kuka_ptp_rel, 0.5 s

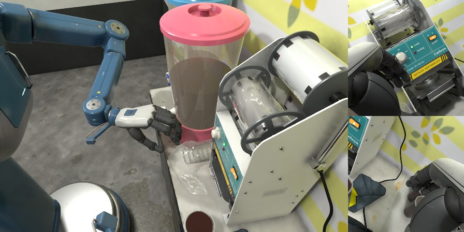R joints 18 110 -31 121 80 -37 33, 580 -568 310, 0 0 -100, 100 0 0, 136, tips 21 -15 175, 30 148 177, 6 149 178, -18 150 173, -40 147 146. L joints 65 26 -106 127 -28 -79 102, 596 -133 203, 61 -37 -70, -67 24 -71, 67, tips 21 -22 177, 30 -111 178, 6 -111 178, -17 -111 173, -39 -114 155. Torso joints 451. Camera 538 -604 817, 13 69 -71, 97 -22 -4

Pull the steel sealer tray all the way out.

R: PTP_REL {A1 0.00, A2 0.00, A3 -0.01, A4 0.05, A5 -0.09, A6 -0.01, A7 0.10}
L: PTP_REL {A1 -8.21, A2 -11.27, A3 -3.51, A4 -19.30, A5 -22.74, A6 -8.54, A7 5.24}
L: GRIP(67.8)
